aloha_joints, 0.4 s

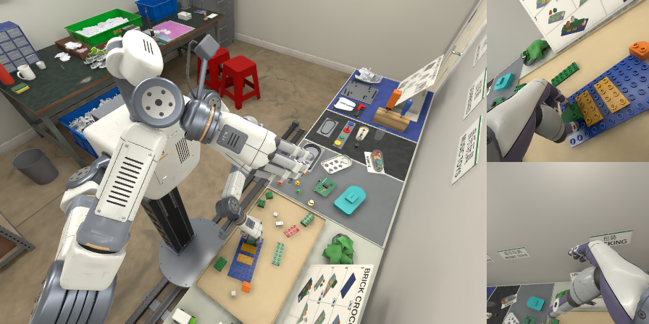R joints 112 29 -53 105 -105 88 -71, 483 6 725, 21 76 -62, 97 -24 4, 96, tips 15 -12 123, 21 106 124, 4 106 125, -13 107 122, -28 104 102. L joints 14 23 -63 114 -13 -93 78, 393 67 31, -1 1 -100, -96 -28 0, 14, tips 15 -26 124, 16 -66 125, 7 -44 65, -10 -42 58, -22 -41 53. Torso joints 804. Base. Camera 610 -297 1052, -37 53 -77, 82 57 0
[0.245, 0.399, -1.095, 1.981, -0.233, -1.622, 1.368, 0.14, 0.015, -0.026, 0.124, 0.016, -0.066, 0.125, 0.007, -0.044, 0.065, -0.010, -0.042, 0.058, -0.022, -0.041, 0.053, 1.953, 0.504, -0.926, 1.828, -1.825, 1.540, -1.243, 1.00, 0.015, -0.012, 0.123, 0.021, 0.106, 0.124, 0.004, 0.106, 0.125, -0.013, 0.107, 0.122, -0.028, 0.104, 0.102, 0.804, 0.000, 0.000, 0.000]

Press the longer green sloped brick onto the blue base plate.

[0.236, 0.393, -1.099, 1.929, -0.236, -1.601, 1.375, 0.01, 0.020, -0.065, 0.106, 0.023, -0.026, 0.104, 0.007, -0.045, 0.063, -0.011, -0.043, 0.056, -0.022, -0.042, 0.051, 1.950, 0.500, -0.930, 1.816, -1.827, 1.536, -1.251, 1.00, 0.015, -0.012, 0.123, 0.021, 0.106, 0.124, 0.004, 0.106, 0.125, -0.013, 0.107, 0.122, -0.028, 0.104, 0.102, 0.803, 0.000, 0.000, 0.000]
